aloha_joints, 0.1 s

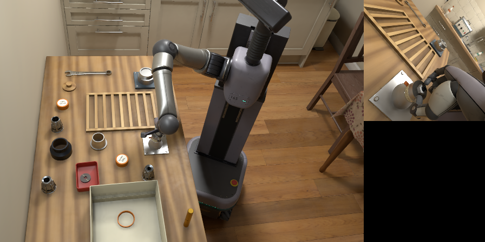R joints 134 40 34 92 125 105 2, 424 -268 71, 1 0 -100, -89 -46 0, 16, tips 14 19 91, 14 59 91, 5 37 62, -8 33 56. Torso joints 677. Base. Camera 1262 -54 1164, -65 -10 -75, -30 94 13
[2.341, 0.695, 0.595, 1.607, 2.183, 1.840, 0.036, 0.20, 0.014, 0.019, 0.091, 0.014, 0.059, 0.091, 0.005, 0.037, 0.062, -0.008, 0.033, 0.056, 0.677, 0.000, 0.000, 0.000]

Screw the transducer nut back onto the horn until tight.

[2.483, 0.687, 0.522, 1.854, 1.916, 1.711, -0.389, 0.20, 0.014, 0.020, 0.091, 0.014, 0.060, 0.092, 0.005, 0.037, 0.062, -0.008, 0.033, 0.056, 0.677, 0.000, 0.000, 0.000]
